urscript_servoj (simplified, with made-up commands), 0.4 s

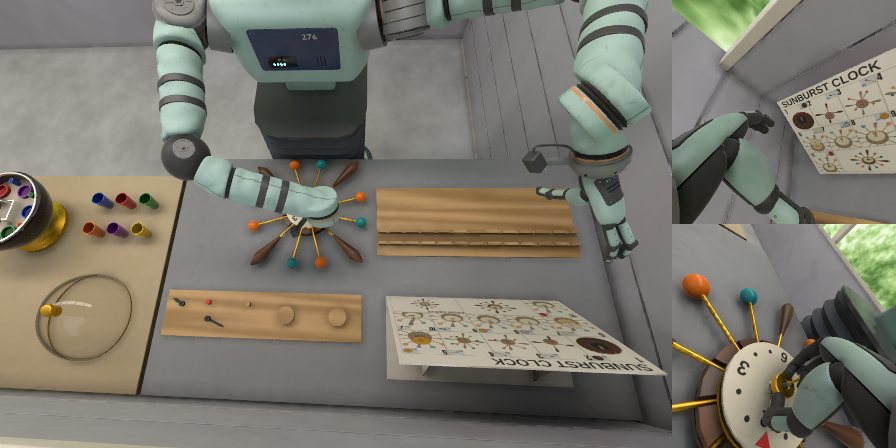R joints 91 16 -93 79 149 -114 -95, 366 0 777, 1 0 -100, -84 -54 0, 11, tips 14 23 90, 15 55 91, 5 38 53. L joints 138 98 -120 97 -124 86 -144, 530 478 1101, 0 0 -100, -80 -61 0, 81, tips 13 28 92, 18 -107 92, 4 -108 93. Torso joints 199. Base. Camera 731 146 1619, -35 -7 -93, -4 100 -6
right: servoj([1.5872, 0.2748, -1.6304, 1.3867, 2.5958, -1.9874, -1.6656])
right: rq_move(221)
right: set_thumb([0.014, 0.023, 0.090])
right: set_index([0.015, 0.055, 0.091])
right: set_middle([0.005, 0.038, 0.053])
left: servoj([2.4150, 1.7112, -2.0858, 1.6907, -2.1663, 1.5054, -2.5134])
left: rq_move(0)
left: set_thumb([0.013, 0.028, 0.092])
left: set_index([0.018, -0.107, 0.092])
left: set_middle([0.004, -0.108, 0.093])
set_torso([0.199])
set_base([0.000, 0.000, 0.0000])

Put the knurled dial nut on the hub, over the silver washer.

right: servoj([1.4682, 0.5158, -1.5385, 1.5465, 2.4582, -1.4635, -1.2480])
right: rq_move(255)
right: set_thumb([0.014, 0.029, 0.088])
right: set_index([0.015, 0.050, 0.089])
left: servoj([2.4157, 1.7134, -2.0857, 1.6908, -2.1664, 1.5056, -2.5151])
left: set_thumb([0.013, 0.029, 0.092])
set_base([0.000, 0.000, -0.0001])
